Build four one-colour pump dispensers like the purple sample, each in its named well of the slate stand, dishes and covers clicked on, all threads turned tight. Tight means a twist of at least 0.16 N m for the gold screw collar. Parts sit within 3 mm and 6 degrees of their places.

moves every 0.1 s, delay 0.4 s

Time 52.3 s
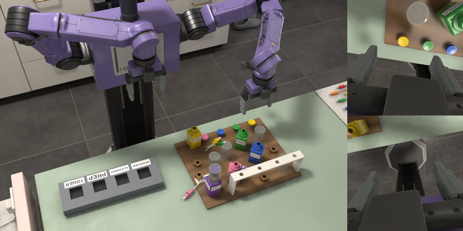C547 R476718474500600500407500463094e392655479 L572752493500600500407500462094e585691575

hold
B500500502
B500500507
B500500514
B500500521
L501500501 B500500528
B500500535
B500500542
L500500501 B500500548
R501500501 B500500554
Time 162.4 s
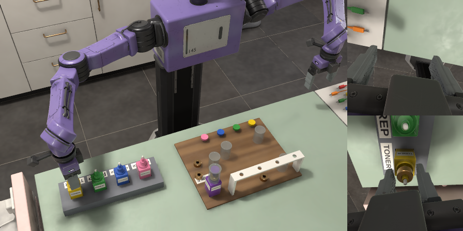C547 R419755414498600499552500414039e414710498 L637752527500600500409500458094e647691610

hold
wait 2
R500501500499508500500
R500502500499518500500
R500502500500536500500
R500502500500552500500
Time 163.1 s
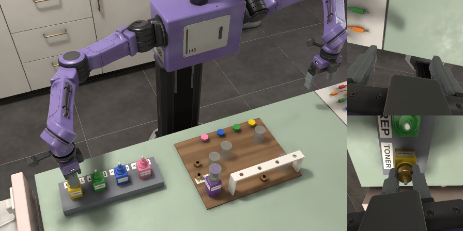C547 R419755415498600499553500415026e414710498 L637752527500600500409500458094e647691610

R500502499500564500500
R500502499500570500500
R500502499500572500500
R499502499500573500500e503499496
R499502499500573500500
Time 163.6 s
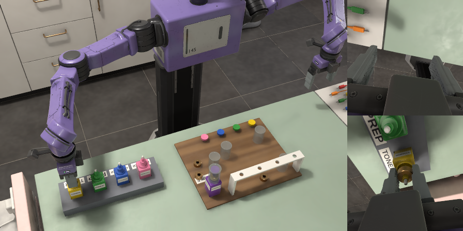C547 R419755415498600499518500402026e414709498 L637752527500600500409500458094e647691610

R499502499500573500500
R499502499500573500500
R499502500500573500500
R499502500500573500500
R499502500500573500500e500499499
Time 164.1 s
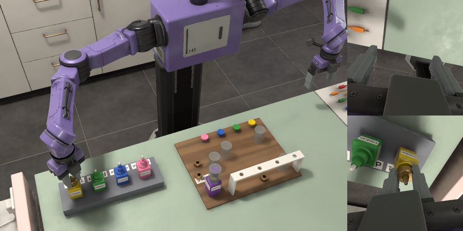C547 R419755415498600501437500422026e415708497 L637753527500600500409500458094e647691610

R499502500500573500500
R499502500500572500500
R499502500500572500500
R500502500500573500500
R500502500500573500500e497501503
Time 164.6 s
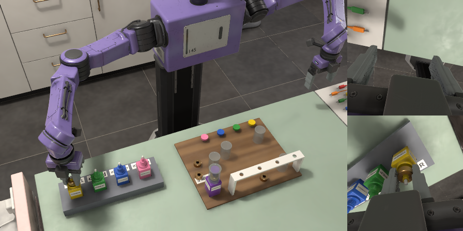C547 R419756415500600502402500518026e415707497 L637753527500600500409500458094e647691610

R500502500500573500500
R500502500499573500500
R500502500499569500500
R500502500500551500500
R500502500500530500500
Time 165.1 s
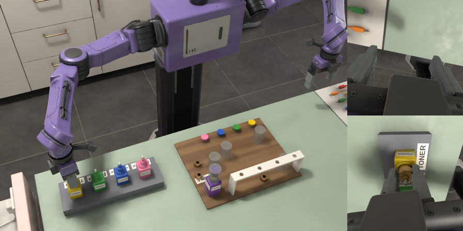C547 R419756415502600501459500591026e415706497 L637752527500600500409500458094e647691610

hold
hold
hold
hold
R499501500500500500513
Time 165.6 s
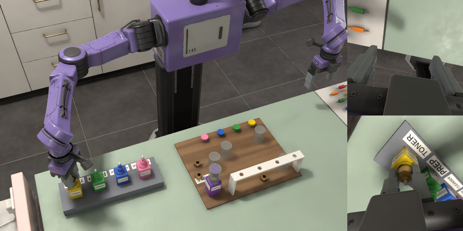C547 R419756415502600500529500596026e414706498 L637752527500600500409500458094e647691610

R499500500500496500500
R499500499500478500500
R500499500500456500500
R501499500500438500500
R501499500500430500500e502504497
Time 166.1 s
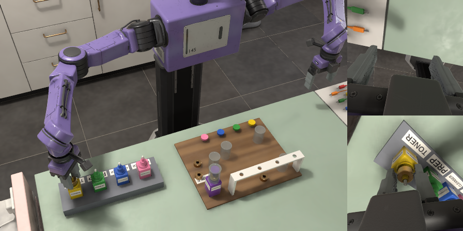C547 R419756415502600500532500595039e414706499 L637753527500600500409500458094e647691610

R500500499500427499500
R500500499500426500500
R500500500500425500500
R501500500500425500500
R501500500500426500500
